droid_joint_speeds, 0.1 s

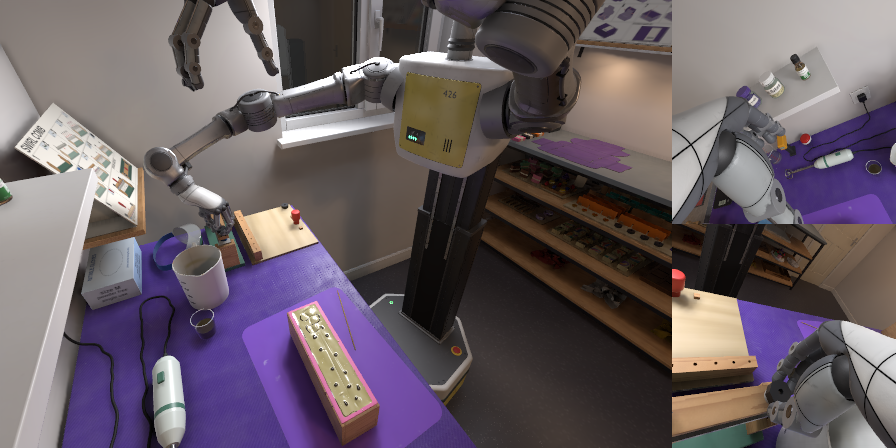R joints 66 50 -76 42 -56 94 55, 654 -326 144, 0 -1 -100, -59 81 -1, 18, tips 16 34 134, 26 69 135, 7 66 134, -11 47 60. L joints 111 39 -63 89 79 -97 73, 674 -6 606, 0 0 -100, -100 0 0, 104, tips 9 10 133, 25 -112 135, 6 -113 135, -11 -113 131. Torso joints 885. Base. Camera 893 461 687, -54 -61 -58, -74 67 -1

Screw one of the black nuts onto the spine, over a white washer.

[-0.33, 0.48, 0.25, 0.83, 0.13, -1.13, 1.50, 0.97, 0.000, 0.000, 0.000, 0.000, 0.000, 0.000, 0.002, 0.010, 0.006, 0.000, 0.000, 0.000, -0.01, 0.01, 0.00, 0.00, 0.00, 0.01, -0.01, 0.00, 0.000, 0.000, 0.000, 0.000, 0.000, 0.000, 0.000, 0.000, 0.000, 0.000, 0.000, 0.000, 0.000, 0.000, 0.000, 0.00]
